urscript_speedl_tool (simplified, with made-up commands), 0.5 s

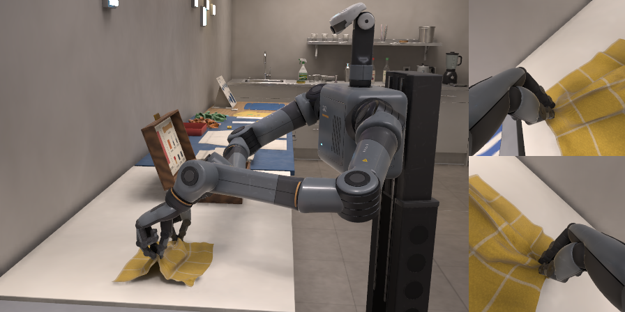R -154 538 1415, -1 100 -1, -100 -1 4, 0, tips 16 37 124, 24 50 125, 6 50 124, -13 41 57. L -180 497 1206, 0 100 1, 99 0 -11, 0, tips 15 -37 125, 24 -50 125, 6 -49 124, -14 -43 56. Base. Camera 1415, 0 21 98, 100 -1 0

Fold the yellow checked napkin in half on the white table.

right: speedl(in_tool([-0.013, 0.001, -0.065, 0.00, 0.01, 0.04]), a=5)
right: rq_move(255)
right: set_thumb([0.000, 0.000, 0.000])
right: set_index([0.000, 0.000, 0.000])
right: set_middle([0.000, 0.000, 0.000])
right: set_ring([0.000, 0.000, 0.000])
left: speedl(in_tool([0.000, 0.000, 0.000, 0.00, 0.00, 0.00]), a=5)
left: rq_move(255)
left: set_thumb([0.000, 0.000, 0.000])
left: set_index([0.000, 0.000, 0.000])
left: set_middle([0.000, 0.000, 0.000])
left: set_ring([0.000, 0.000, 0.000])
set_base([0.000, 0.000, 0.000])
